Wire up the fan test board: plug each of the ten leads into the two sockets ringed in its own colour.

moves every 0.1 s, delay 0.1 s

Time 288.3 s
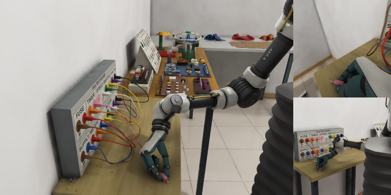C525 R513632391535571438413500450002t516534625i516558626m506544574r490540566l479539560e594590453

Rt500513496i502487496m500500497r500500497l500500497
Rt499509498i501491498
R501495500500503500500t499508498i501493498m500500497r500500497l501500497
R501488500501507499500t500509498i502491497m500500497r500500497
R502480500501513499500t500508498i501492498m500500497l500501498
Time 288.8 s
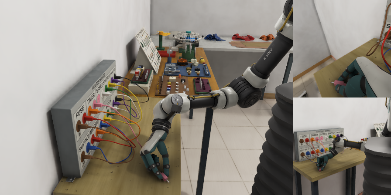C525 R513631391533571438411501454001t515534625i516557626m506544570r491540562l479539556e595590454

R502474500501518498500m500500497r499501498
R503473502501521498500l500501499
R502473504500522498500
R501475508500522499500t501509498i502491497r500501499
R500477511499522499500t501510497i502489496m500500499r500501498l500500499
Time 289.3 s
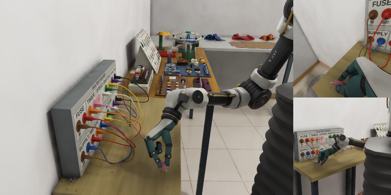C525 R513620392514571431401503484001t515534625i516557627m506544567r490541560l479541554e607593455

R499476515499522498500t501512496i502489496m500501498l500501498
R498476517499522498500t501513496i501488496m500500497r500501498
R497476520500522498500t501514495i502487495m500501497r500501498l500501498
R496477521500523499500i502486495
R496476522499523499500
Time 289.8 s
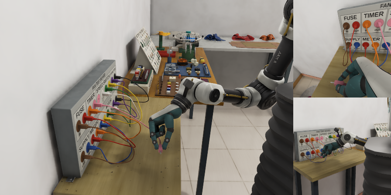C525 R511609401490570429402506520001t515535625i516557626m506545563r490543557l478542551e614593456

R496477522499522499500t502514496r500501499
R496477523499522499500
R496478523499522499500
R496479523499522499500
R495480522499522499500
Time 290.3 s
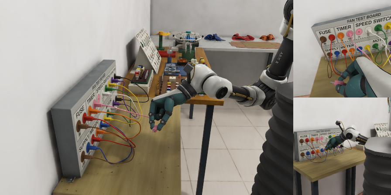C525 R508599413467569436415508553001t515535625i516557626m506545563r490543556l478542551e617594456

R493482522499523499500
R492483522499523500500
R491485522499522500500
R489487521499522499500
R486488521499522499500t501513496i502488496
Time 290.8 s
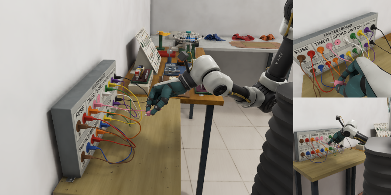C525 R503592424446568450440510579001t515535625i516557626m506545563r490543556l478542551e612594451

R483490520499522499500t501511497i502489497
R480492519499522499500t501510497i501490497
R477493518498522499500t501507498i501492497m500499501r500499501l501499501
R474496517498522499500m500499502r500499502l501499502
R471498516498523499500t501508498m500499503r500499502
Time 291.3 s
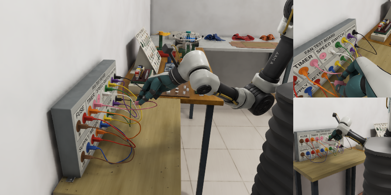C525 R493589435433568470471514595001t515535625i516557626m506544564r490542557l479541552e600593444

R468501515499523498500
R464502513498522498500
R463503512498521498500
R464503510499519499500
R468503507499515499500
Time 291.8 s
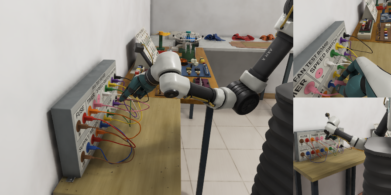C525 R476590442428569492506517598001t515535625i516557626m506544566r490542558l479541553e581587435

R475502504500511499500t501510497i501491497
R484500502500507500500t501509498i501492498m500500499
R493498500t501508498m500501500
Rr500500501
Rm500500501l500500501
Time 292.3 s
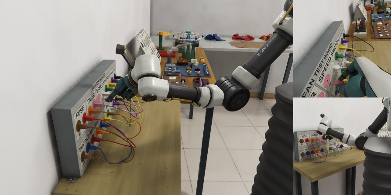C525 R469591444428570500517517597001t515535625i516558627m506545566r490542559l479541553e573582431

hold
hold
R498498500500502500500
R495498500500503500500
R493498500
R494498500500501500500
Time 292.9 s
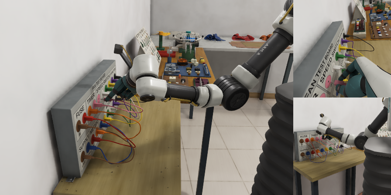C525 R467591444428570502519517597001t515535625i516558627m507544567r490542559l478541554e571580430

R495498501
R496498501
hold
R499498500
hold
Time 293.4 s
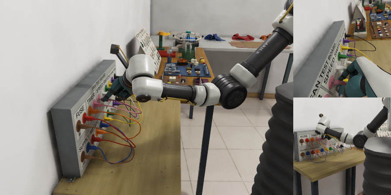C525 R465592445429570502520517597001t515535625i516558627m507544567r490542559l478541554e569579430

Rt502509497i502490496
Rt502510497i502488496m500500499r500500499l500500499
R501498499t503517494i503482493
Rt504526490i505474489
R499498498500502500500t504532486i506469485m500500498r500501498l500500499
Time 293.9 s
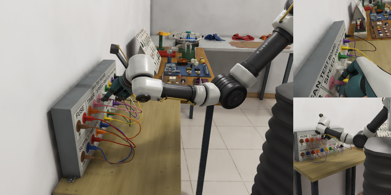C525 R465591445428570502519517597000t515536625i516557626m507544566r490542558l478541553e569579430

R496498498500504499500t503524491i504476490m500501497l500501498
R493498497500507499500t503520493i503480492r499501498
R491498497500508499500t504522491i504476489
R491498497500508499500t505525490i505474488
R490498497499507499500t506528488i506471486
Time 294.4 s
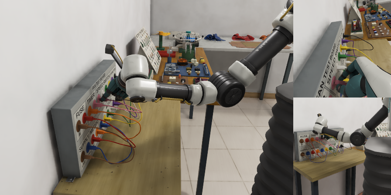C525 R463591444430571509530517594000t513537624i516557626m507545563r489543556l478542551e565574426

R489499497499507499500t507530487i507468484
R488499497499506499500
R488499496500505499500i506469484
R487499496500505500500t507528487i506467484
R487499497500504500500
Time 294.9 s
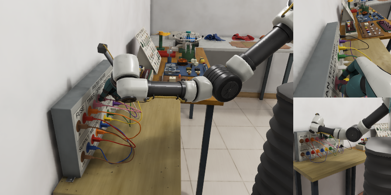C525 R461591444434573516540516590000t510541623i516560627m507545563r489543556l478542551e559568422

hold
hold
hold
R500501500
R507501501
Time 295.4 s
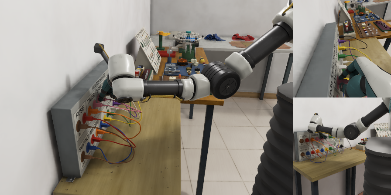C525 R460591444434573518542516589000t508543622i516561627m507545563r489543556l478542551e558567421

R507501501
hold
Rt508526488i505468484
hold
hold
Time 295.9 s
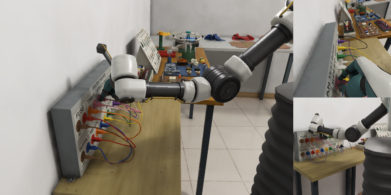C525 R461591444433573517541517590000t509540623i516558627m507545563r489543556l478542551e560569422

Rt504514495i502483494
R502500499t500501500i500501500
Rt500499500i500503500
R504499499t500497500i500504500
R508495499t502490500i499509499m500500502r500499502l500499501
R514489500t504476500i499520498m500498506r500500504l501498505
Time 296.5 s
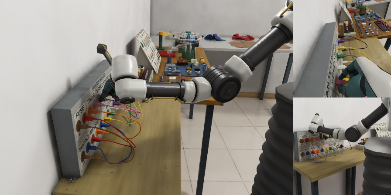C525 R462591444434573517541517590003t509536623i516563627m507545563r489543556l478542551e560570422

R522484499501499501500t504479501i499517499m500499504r500499504l501499503
R531483498501497502500t503488500i499509499m500499507l501498503
R540485496502493504500i500501500m500500506r501497504l501498503
R546488495502489505500t501499500
R549495494503485505500m500500502r500499504
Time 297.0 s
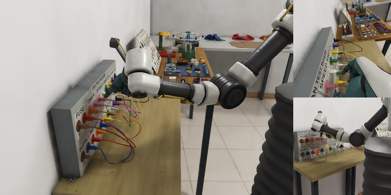C525 R474585443431571514535516592032t514515624i515580625m507544573r490540563l479538557e573581426

R547499494503484505500l500500501
R541502495502487505500
R535502495501491503500t501500500l500501501
R528500496500495502500r500500501
R521498497l500501501
